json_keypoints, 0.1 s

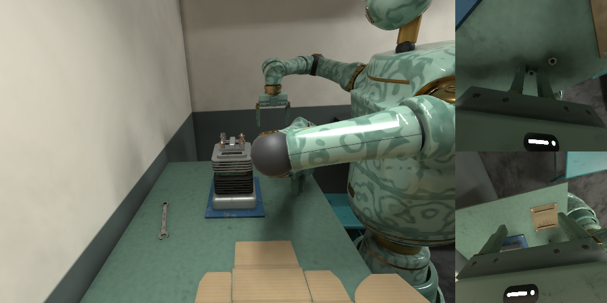R 398 -296 181, 0 0 -100, -99 -16 0, 104. L 307 -43 15, 0 0 -100, -61 -79 0, 24. Base. Camera 380 678 458, 20 -90 -38, -98 -19 -6
{"right": {"points": [398.6, -296.6, 301.1, 459.2, -286.8, 180.9, 336.9, -306.0, 181.4]}, "left": {"points": [307.0, -43.3, 134.9, 293.1, -60.8, 14.9, 320.0, -25.9, 14.8]}, "base": [0.0, 0.0, 0.000]}

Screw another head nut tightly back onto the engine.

{"right": {"points": [398.7, -296.5, 301.1, 459.2, -286.7, 180.8, 337.0, -305.9, 181.4]}, "left": {"points": [306.4, -43.7, 135.5, 299.9, -51.8, 15.5, 312.2, -35.9, 15.4]}}
